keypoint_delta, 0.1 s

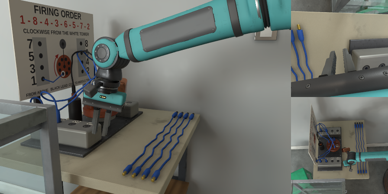R -131 251 657, -18 98 1, -98 -18 12, 18. Camera 1142, 0 22 97, 100 0 0

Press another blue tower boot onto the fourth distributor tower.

R531506502504496456505501463
